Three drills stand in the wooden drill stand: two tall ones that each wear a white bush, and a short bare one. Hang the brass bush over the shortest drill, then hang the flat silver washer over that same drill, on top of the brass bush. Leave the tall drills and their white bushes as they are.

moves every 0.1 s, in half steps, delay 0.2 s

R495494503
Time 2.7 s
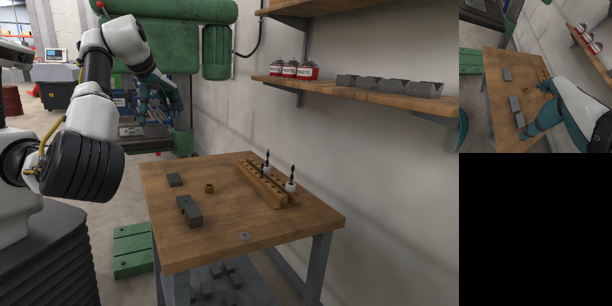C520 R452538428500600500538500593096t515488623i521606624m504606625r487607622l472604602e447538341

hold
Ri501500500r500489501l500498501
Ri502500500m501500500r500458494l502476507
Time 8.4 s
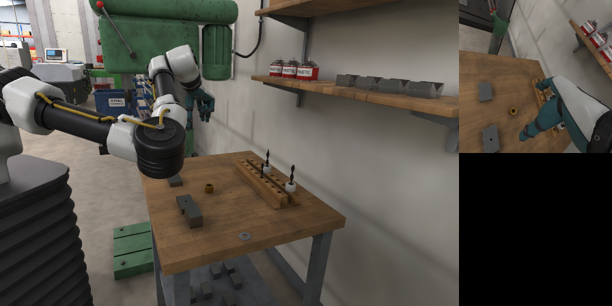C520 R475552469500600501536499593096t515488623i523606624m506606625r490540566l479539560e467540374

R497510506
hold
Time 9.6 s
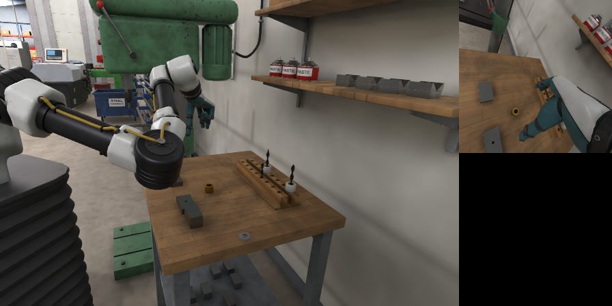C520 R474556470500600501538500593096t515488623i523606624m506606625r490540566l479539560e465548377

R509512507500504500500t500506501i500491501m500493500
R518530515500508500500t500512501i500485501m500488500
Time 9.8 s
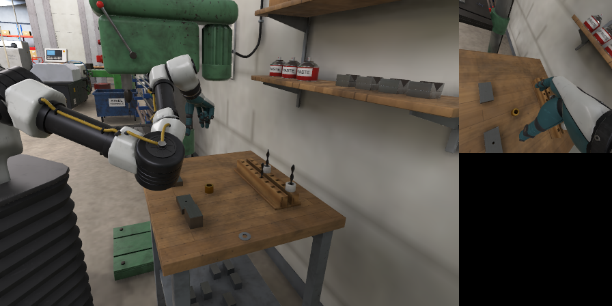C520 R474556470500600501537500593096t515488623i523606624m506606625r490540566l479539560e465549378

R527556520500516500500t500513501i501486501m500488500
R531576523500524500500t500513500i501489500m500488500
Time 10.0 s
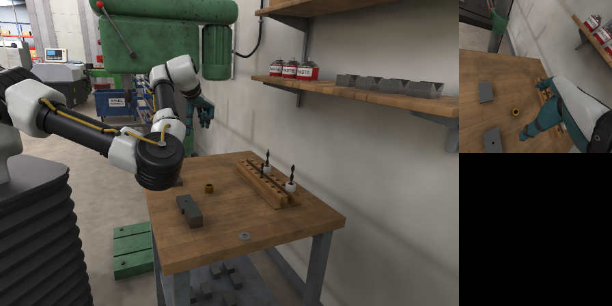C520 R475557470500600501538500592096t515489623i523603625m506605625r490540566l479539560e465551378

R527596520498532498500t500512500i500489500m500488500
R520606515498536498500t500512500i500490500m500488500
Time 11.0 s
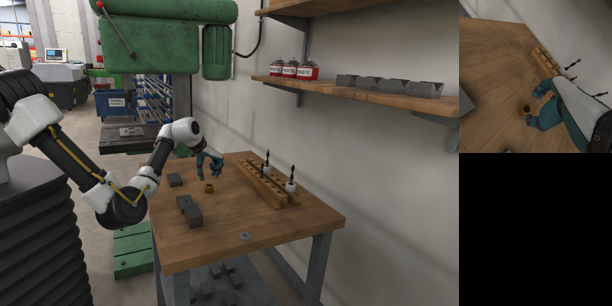C520 R484604476499600500573500568041t516520624i523575625m506577625r490540565l479539559e435589392

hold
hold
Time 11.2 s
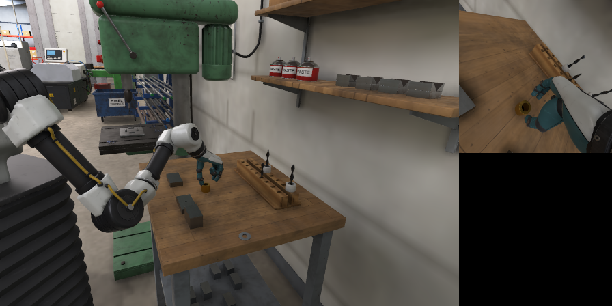C520 R484608476500600500573500568048t515516624i524578625m507579625r490541566l478539560e433590392

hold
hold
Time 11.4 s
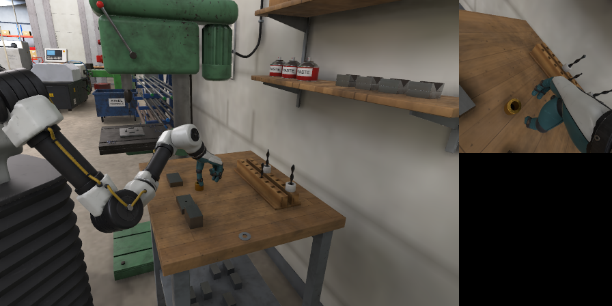C520 R484608476500600500573500568050t515514624i524579625m506579625r490540566l478539560e433590392

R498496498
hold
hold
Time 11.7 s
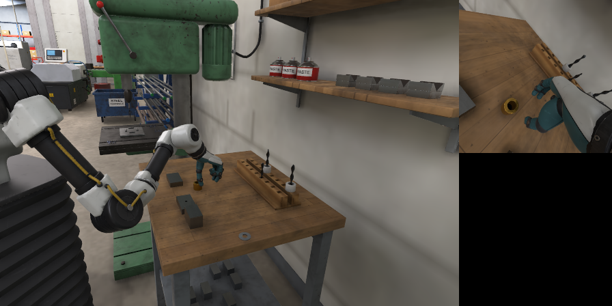C520 R484608476500600500573500568050t515514624i524579625m506579625r490540566l478539560e433590392

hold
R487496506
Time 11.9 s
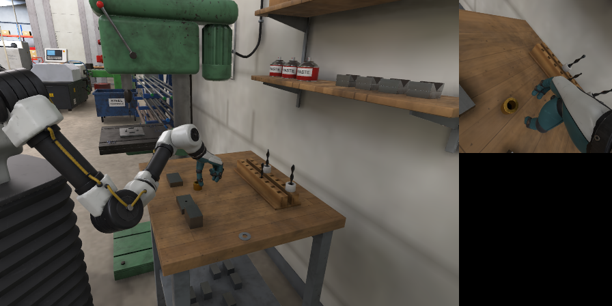C520 R484608475500600500573500568050t515514624i524579625m506579625r490540566l478539560e433590391

R474496510
R459496516
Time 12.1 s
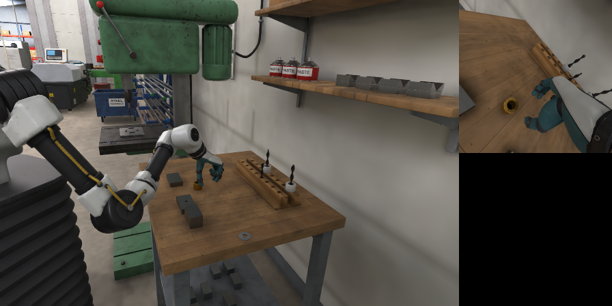C520 R484608475500600500573500568050t515514624i524579625m506579625r490540566l478539560e433590391

R453496519
R455498517
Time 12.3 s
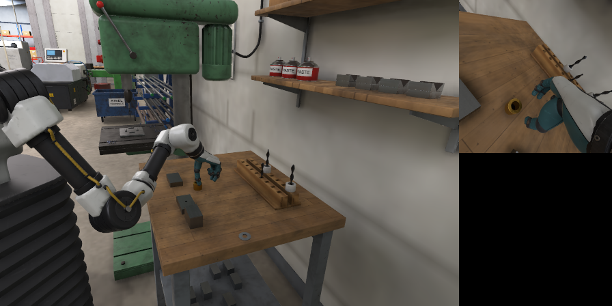C520 R481608477500600500573500568050t515514624i524579625m506579625r490540566l478539560e431591393

R466498513
R481496507
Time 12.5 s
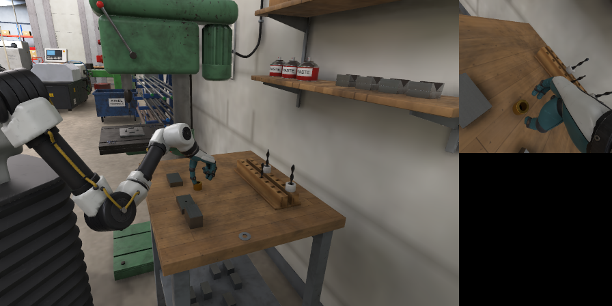C520 R476608479500600500573500568050t515514624i524579625m506579625r490540566l478539560e427593396

R491496503
hold
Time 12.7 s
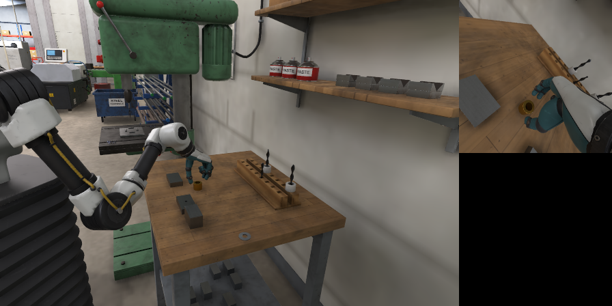C520 R473608480500600500573500568050t515514624i524579625m506579625r490540566l478539560e423595399

hold
hold
R498504502t500504500i500499500m500499500
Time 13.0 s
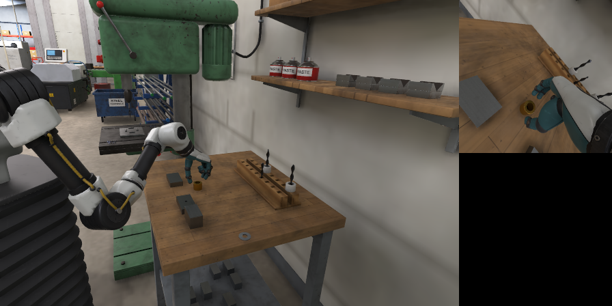C520 R473608480500600500573500568050t515514624i524579625m506579625r490540566l478539560e422595400

R498512502t500509499i500496499m500497499r500500498l501500499
R498520500t500504500i500498500m500499500r500499500l501500500
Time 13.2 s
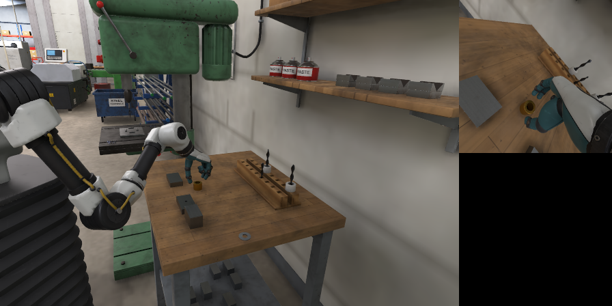C520 R473608480500600500573500568050t515514624i524579625m506579625r490540566l478539560e422595400

R498522500t500509499i500495500m500496500r500500498l500500498
R498520500t500496501i500500501m500500501r500500501l500500501
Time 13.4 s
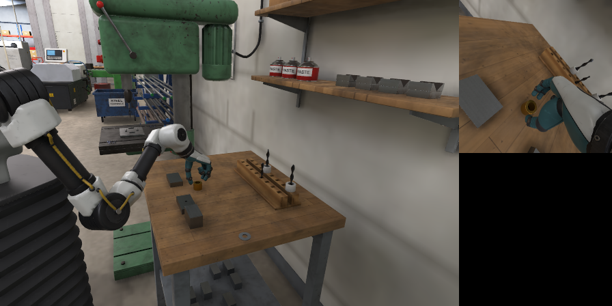C520 R473610480500600500573500568043t515520624i524577625m506577624r490540565l479539559e421595400

R498514500
Ri500502500
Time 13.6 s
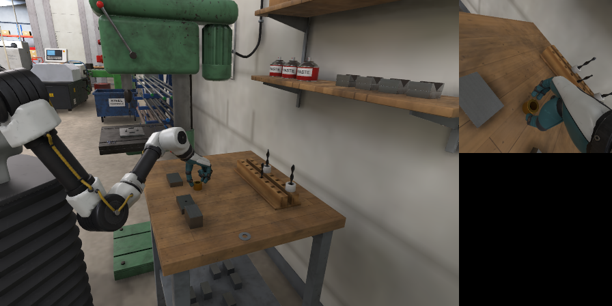C520 R473613480500600500573500568038t515522624i524575625m506576625r490540565l479539558e421596399

Rt500498500
hold
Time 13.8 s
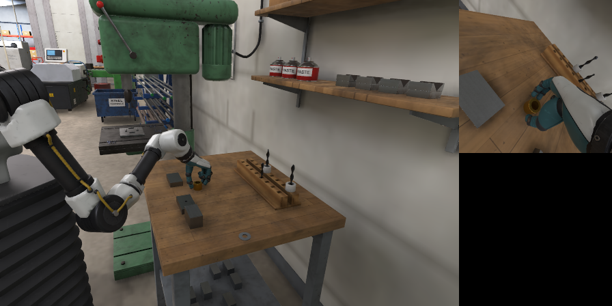C520 R473614480500600500573500568044t515518625i524576626m506577625r490540566l479539560e420596399

Rt500506500i500495500m500495500
hold
Rt500506500i500495500m500495500
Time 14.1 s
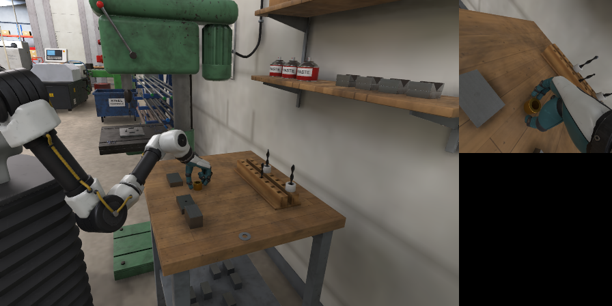C520 R473614480500600500573500568045t515517625i524577625m506577625r490540566l479539560e420596398

Rt500505500i500495500m500495500
Rt500505500i500495500m500495500
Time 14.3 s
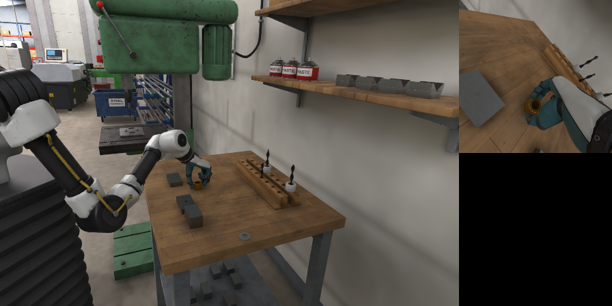C520 R473614480500600500573500568036t515522625i524572626m506573625r490540566l479539560e420596398

Rt500500499i500495500m500495500
Rt500502499i500499499m500499499
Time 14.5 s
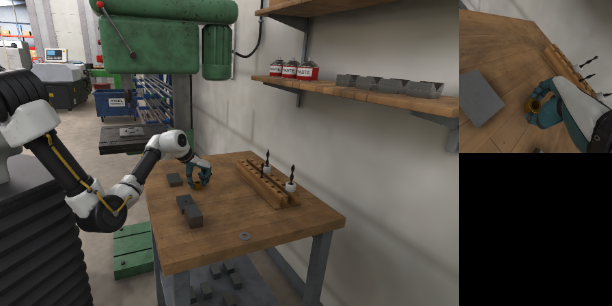C520 R473614480500600500573500568031t515524625i524570626m506570625r490540566l479539560e420596398

Rt500509498i500497499m500497499r500500499l500500499
Rt501517496i499495498m500495498r500500497l501500497
Rt501519495i499492498m500493497
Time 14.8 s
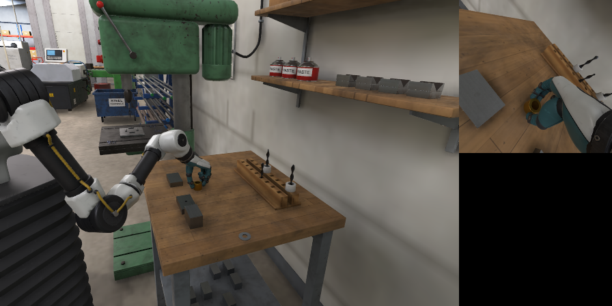C520 R473614480500600500573500568030t515523624i524568626m506568626r490540566l479539560e420596398

Rm500492497r500500497l501501497
Rt501516496i499491498r500500497l501500497
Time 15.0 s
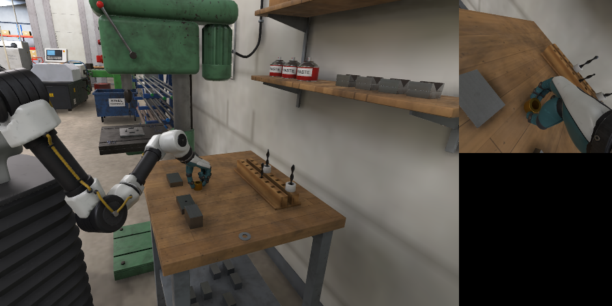C520 R473614480500600500573500568028t515526624i524568625m506569625r490540565l479539559e420596398

Rl501500498
Rr500500497l500500498
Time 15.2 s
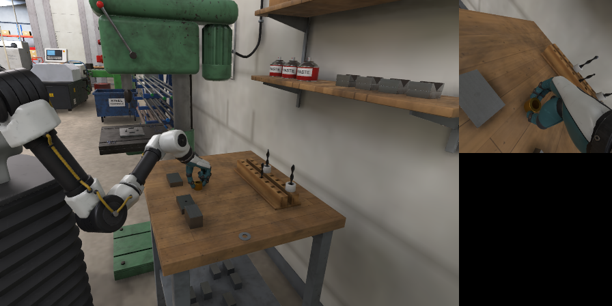C520 R473614480500600500573500568027t515526624i524568625m506569625r490540563l479539557e420596398

hold
Rr500501497l500500498
